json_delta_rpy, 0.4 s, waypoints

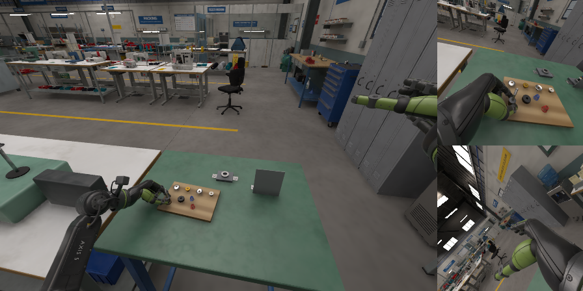R 479 -186 448, 84 55 2, 54 -83 11, 96, tips 15 -12 123, 21 106 124, 4 106 125, -13 107 122, -28 104 102. L 480 310 31, 24 -72 -65, -95 -32 1, 4, tips 15 -33 124, 16 -61 125, 6 -44 64, -10 -41 57, -22 -41 52. Base. Camera 108 22 538, 81 21 -54, 25 -97 0

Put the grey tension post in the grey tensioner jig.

{"right": {"position": {"x": 0.0, "y": 0.2, "z": 0.0}}, "left": {"position": {"x": 3.1, "y": -1.6, "z": 13.7}, "grip": 0.00, "thumb": {"thumb_x": 0.7, "thumb_y": -10.5, "thumb_z": -3.2}, "index": {"index_x": 1.3, "index_y": 8.9, "index_z": -2.6}, "middle": {"middle_x": 0.0, "middle_y": -1.0, "middle_z": -1.3}, "ring": {"ring_x": -0.2, "ring_y": -2.0, "ring_z": -1.3}, "little": {"little_x": -0.1, "little_y": -1.1, "little_z": -1.2}}, "base": {"forward": 0.1, "left": 0.0, "turn_left": 0.0}}
